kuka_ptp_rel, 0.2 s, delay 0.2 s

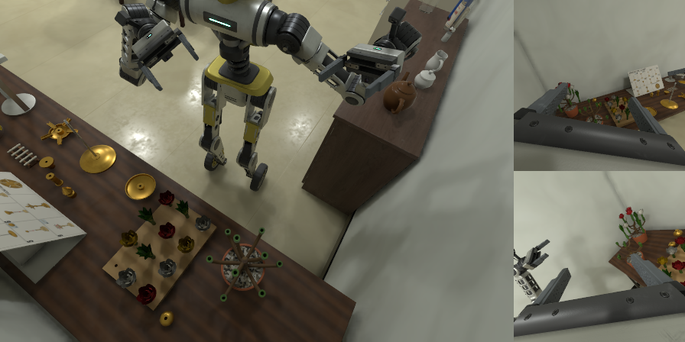R joints 42 15 -24 137 -128 73 37, 385 23 476, 47 87 -14, 76 -49 -43, 110. L joints -16 58 81 122 111 -74 148, 318 421 560, 91 -41 -10, -42 -83 -36, 110. Torso joints 462. Base. Camera 799 399 918, -48 -14 -87, -41 91 8

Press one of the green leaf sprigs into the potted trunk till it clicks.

R: PTP_REL {A1 0.05, A2 -0.09, A3 -0.14, A4 -0.12, A5 -0.13, A6 -0.02, A7 0.00}
L: PTP_REL {A1 0.01, A2 -0.10, A3 0.05, A4 -0.08, A5 0.06, A6 -0.12, A7 -0.12}
SET_base({forward 25.6, left 1.4, turn_left 6.98})
